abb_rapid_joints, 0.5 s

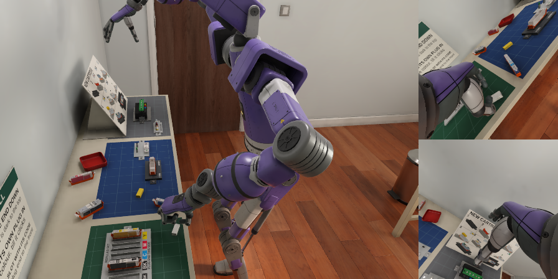R joints 10 117 22 104 103 -59 25, 479 -369 428, 0 0 -100, 100 0 0, 96, tips 15 -12 123, 21 106 124, 4 106 125, -13 107 122. L joints 45 90 -77 126 1 -23 72, 319 306 36, 4 -1 -100, -93 36 -4, 13, tips 17 -27 107, 17 -67 108, 6 -43 74, -10 -40 66. Torso joints 479. Base. Camera 360 1001 773, -16 -84 -52, -98 17 4
T_ROB_R: MoveAbsJ [10.2,116.7,21.8,103.5,103.1,-59.4,25.5], vmax, fine, tool0;
T_ROB_R: g_MoveTo 96.0;
T_ROB_R: Set_thumb [14.9,-12.0,123.1];
T_ROB_R: Set_index [21.1,105.6,124.2];
T_ROB_R: Set_middle [3.9,106.3,125.3];
T_ROB_R: Set_ring [-12.6,106.7,121.6];
T_ROB_L: MoveAbsJ [44.7,89.8,-76.9,125.6,1.5,-22.8,72.2], vmax, fine, tool0;
T_ROB_L: g_MoveTo 13.1;
T_ROB_L: Set_thumb [16.8,-27.1,106.9];
T_ROB_L: Set_index [17.2,-67.1,108.0];
T_ROB_L: Set_middle [5.8,-43.3,74.3];
T_ROB_L: Set_ring [-9.8,-40.0,66.5];
Set_torso [478.9];
Set_base [0.0,0.0,0.0];

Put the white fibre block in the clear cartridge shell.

T_ROB_L: MoveAbsJ [42.2,85.0,-77.4,120.2,-6.0,-22.5,77.7], vmax, fine, tool0;
T_ROB_L: g_MoveTo 13.4;
T_ROB_L: Set_thumb [16.8,-27.1,106.8];
T_ROB_L: Set_index [17.6,-67.0,108.2];
T_ROB_L: Set_middle [5.7,-43.4,74.5];
T_ROB_L: Set_ring [-9.8,-39.4,65.8];
Set_base [0.0,0.1,0.0];
